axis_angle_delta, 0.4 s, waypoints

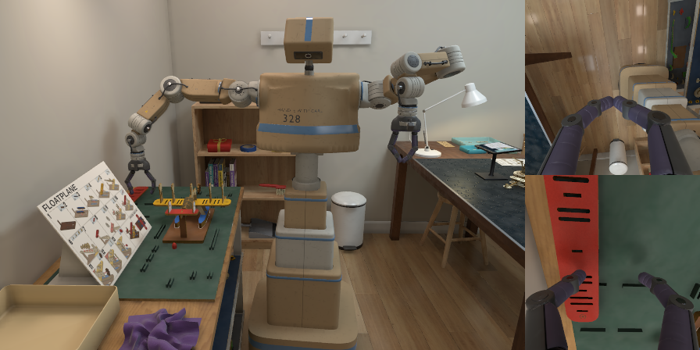R 114 -719 56, 4 2 -100, -10 99 2, 71, tips 0 -45 146, 0 43 147. L 346 320 298, 0 0 -100, 0 -100 0, 0, tips 0 9 145, 0 -5 146. Base. Camera 1678 14 667, -94 -12 -31, -12 99 -1

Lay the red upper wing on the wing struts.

right position: -2.0 -5.7 -0.3; rotation: -0.98 -0.21 0.00 0.9; gripper: 7.2; thumb: 0.0 0.0 0.0; index: 0.0 0.1 0.0
left position: 0.0 0.0 0.0; gripper: 0.0; thumb: 0.0 -0.2 -0.1; index: 0.0 0.4 -0.2
base: 0.0 0.0 0.0
